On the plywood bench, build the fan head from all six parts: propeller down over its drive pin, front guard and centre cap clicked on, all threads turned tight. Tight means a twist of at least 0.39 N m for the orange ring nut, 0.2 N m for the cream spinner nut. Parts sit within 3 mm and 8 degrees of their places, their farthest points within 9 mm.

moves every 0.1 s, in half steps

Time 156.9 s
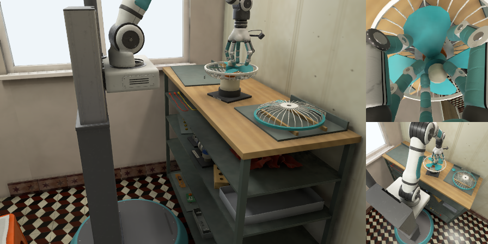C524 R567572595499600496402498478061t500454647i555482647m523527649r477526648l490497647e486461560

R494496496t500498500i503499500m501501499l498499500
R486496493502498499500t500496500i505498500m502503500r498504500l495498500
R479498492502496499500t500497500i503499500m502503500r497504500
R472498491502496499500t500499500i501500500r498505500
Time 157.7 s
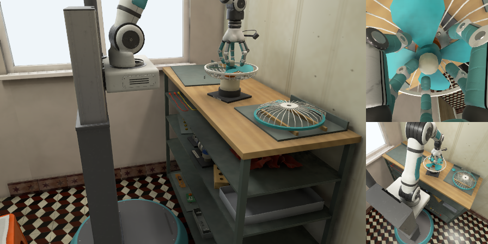C524 R560572594500600500403500474069t500453647i557482647m525532648r475532648l481489647e480457557

R491498495t500503500i497501500l497504499
R497498497i497501500l499505499
Ri497501500l500505499
Rt500502500i499500500m497497499r503499500l500503499
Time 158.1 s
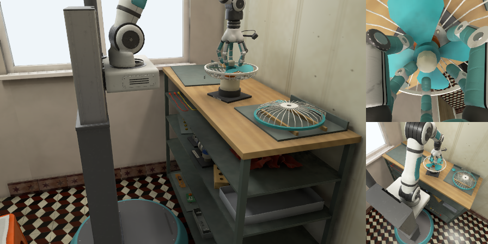C524 R559572594500600500404500474069t500455647i554483647m525533647r474532647l478493647e479457556

Rt500505500i496501499m495495499r504497500l501501499
Rt500505500i495501499
Rt500505500m497496500r503496500l501500500
Rt500505500i495502500m497496500r503496500
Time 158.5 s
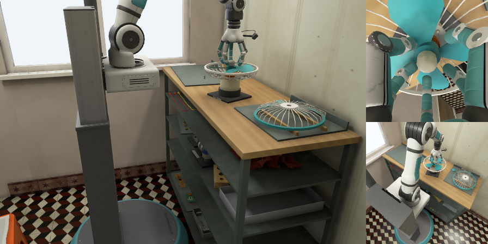C524 R559572593500600500404500474058t500461647i550484646m521529647r478530647l478492647e479457556

Rt500505500i496502501m497496500r503496500
Rt500505500i496502501m497496500r503496500
Rt500505500i496501500m497496500r503496500
Rt500505500i495501500m497496500r503496500
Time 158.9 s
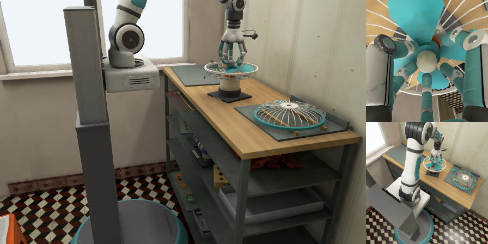C524 R559572593500600500404500474047t500467647i545486647m517524647r482525647l478492647e479457556

Rt500505500i495502500m497496500r503496500
Rt500505500i495502500m497496500r503496500
Rt500505500i495502500m497496500r503496500
Rt500505500i495501500m497495500r503496500
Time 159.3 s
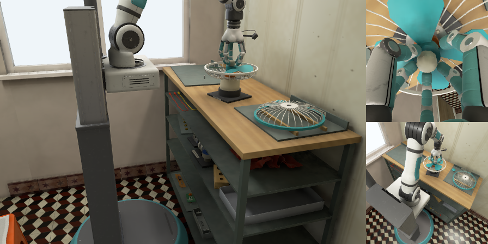C524 R559572593500600500404500474035t500473647i539487647m514520647r485520647l478492647e479457556

Rt500505500i495501500m497495500r503496500
Rt500505500i495502500m500499500r504495500
R499500498t500505500i495502500m500500499r501500499
R499500498t500500499i495502500r500500499
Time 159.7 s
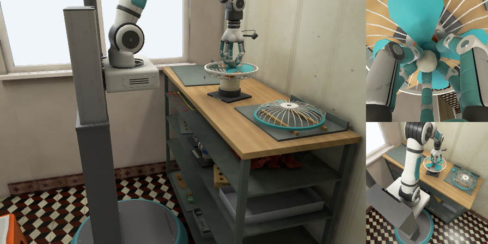C524 R559572594500600500404500474030t500478647i534489647m514519648r487518648l478492647e479457556

Rt500499499i495502500
Ri495502499
Ri495502500
Ri495501500
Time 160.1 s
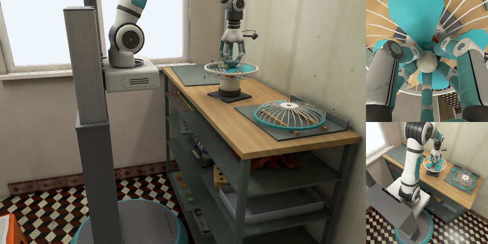C524 R559572594500600500404500474031t500476646i528491646m514519647r486519647l478492647e479457557

Ri496501500
Ri495501500
Ri495501500
Ri495501500
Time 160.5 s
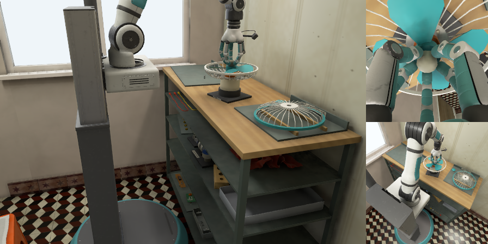C524 R559572594500600500404500474031t500476646i523493647m514519647r486519647l478492647e479457557

Ri495502500
Rt500503498i495502497m496495497r504495497l506503497
Rt500509496i487504493m491488493r509488493l514505493
Rt500510495i485505491m490487492r510486492l516506491
hold
Rm491487492l515506492
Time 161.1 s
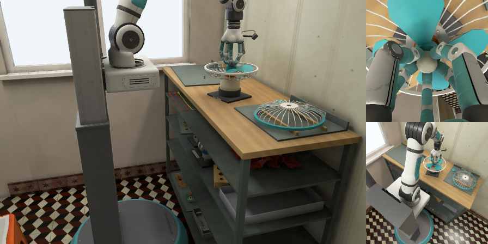C524 R559572594500600500404500474027t500479645i520493646m513517646r487518646l480493646e479457557

Rt500509496r509487492
Ri485506492l516506492
Ri485506491m490486491r510486491
Rt500510495i484506491l516506491
R499496498500502500500m490485491r510485491l517507491
R499500498500514500500m490485490l517507490
R498502496500534500500t500511495i483507490m489485490r510484490l518507490
R498502496500564500500t500512494i482507489m488484489r511483489l519507489
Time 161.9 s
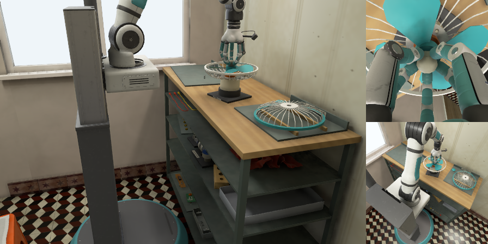C524 R559572594500600500401500485027t500479645i520493646m513517646r488518646l480493646e479457557

R498502496500588500500i481508489m488483489l520507489
R498500496500600500500r511482489
R499500498500604500500
R499502498500604500500
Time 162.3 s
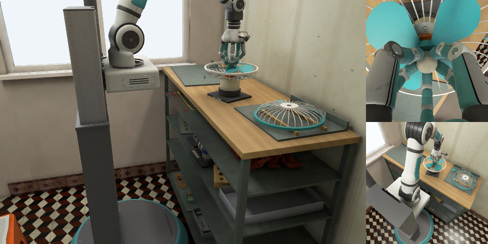C524 R559572594500600500415500553027t500479645i520493646m513517646r488518646l480493646e480457557

R498500496500602500500
R498500496500602500500
R499502498500604500500
R499500498500604500500
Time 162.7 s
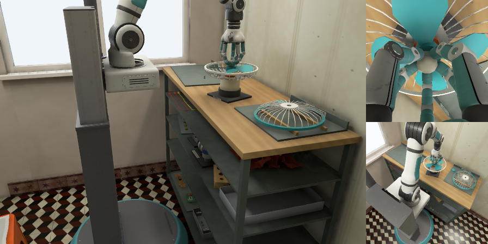C524 R559572594500600500476500597027t500479645i520493646m513517646r488517646l480493646e479457557

R499500498500602500500
R499502498500602500500
R498502496500604500500
R498500496500604500500
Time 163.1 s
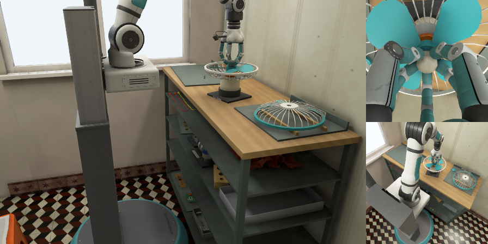C524 R559573594500600500550500586027t500479645i520493646m513517646r488517646l480492646e480457557

R499500498500602500500
R499502498500602500500i482509489l519508488
R498500496500602500500
R498500496500602500500
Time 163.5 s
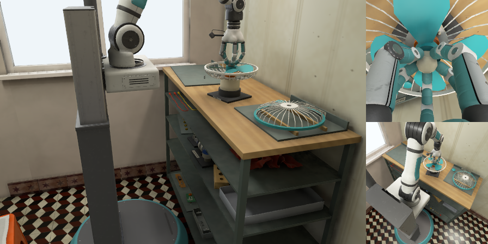C524 R559573594500600500596500527027t500479645i520493646m513517646r488517646l480493646e480458557

R498502496502604499500
R498500496502604499500
R498500496500602500500
R499502498500602500500
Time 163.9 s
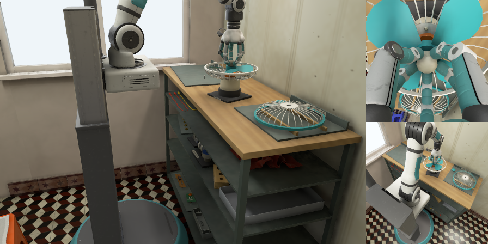C524 R559573594500600500588500453026t500479645i520493646m513517646r488517646l480493646e479457557

R498500496500604500500
R498500496500604500500
R498502496500602500500
R498500496500602500500
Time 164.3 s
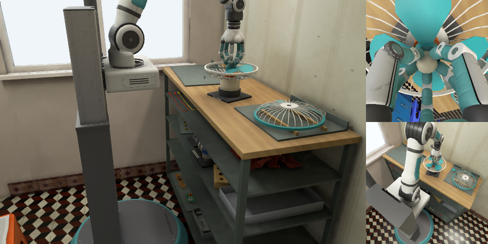C524 R559573594500600500530500405026t500479645i520493646m512517646r488517646l480493646e480458557

R498500496500602500500
R498500496500602500500
R498500496499604498500
R498500496499604498500
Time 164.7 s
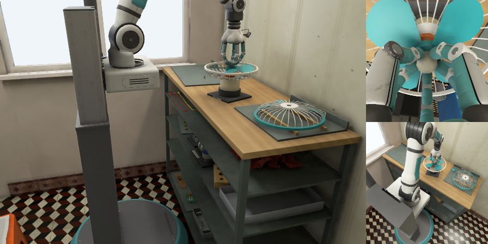C524 R559573594500600500456500410027t500479645i520493646m512517646r488517646l480493646e480458557

R498500496502588499500
R498500496502566499500
R498500496500540500500
hold
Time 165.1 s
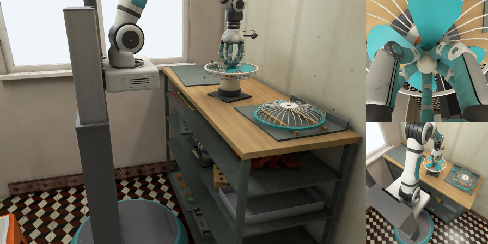C524 R559573594500600500418500443027t500479645i520493646m512517646r488517646l480493646e480458557

hold
Ri484508491m489483489r511483489l518508490
Rt500506497i492504496m495491495r505492495l509504495
R498496496t500499500i499500500m500500501r500500501l501500500
Ri501500500m500501500r500501500l499500500
R499494498500496500500m500501500
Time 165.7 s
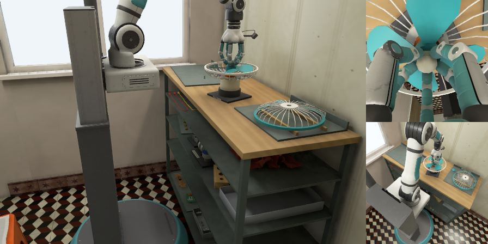C524 R559572593500600500417500444030t500477646i522492647m513518647r487519647l478492647e479457557

R499494498500492500500t500500499i501500499m500500499r500500499l500500499
R499496498500484500500t500499499i501500499m501501499r499501499l499500499
R497496497500470500500t500497499i503499499m502502499r498502499l497499499
R497496497502452499500t500497500i502499500m502502499
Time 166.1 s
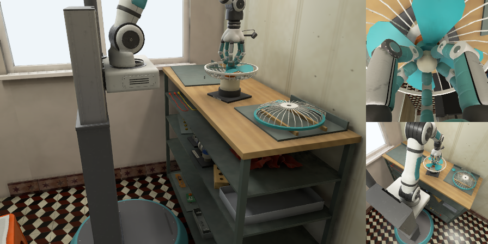C524 R559572594500600500425499434033t500476645i523492646m514520646r485520646l477491646e479457557

R498498496502426499500i502499500m502502500r499502500
R498498496500406500500t500499501i502500501l498500501
R499498498500396500500t500499501i502500501m501501501r499501501
R499498498500394500500t500499501
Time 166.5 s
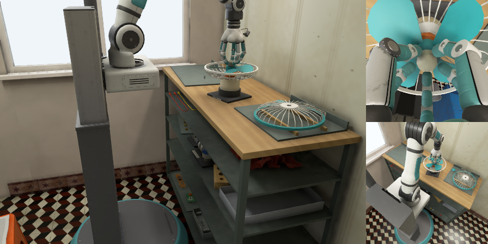C524 R559572594500600500480500402038t500473646i525492646m516522646r484522646l474491646e479457556

R498500496500394500500
R498498496500394500500
R499498498500394500500
R499498498500394500500
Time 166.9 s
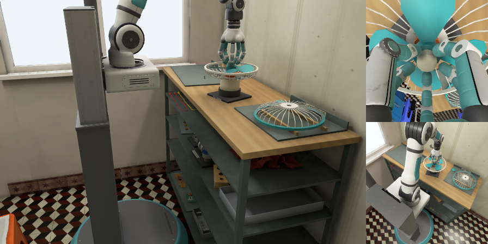C524 R559572594500600500556500417039t500473646i526492647m516522647r484522647l474491647e479457557

R498498496500394500500
R498498496500394500500
R498498496500394500500
R499498498500396500500
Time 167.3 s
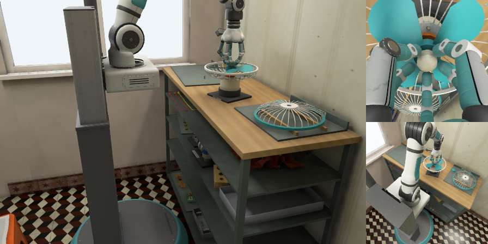C524 R559572593500600500598500482039t500473646i526492647m516522647r484522647l474491647e479457556

R499498498500396500500
R499498498500394500500
R498500496500394500500
R498498496500394500500
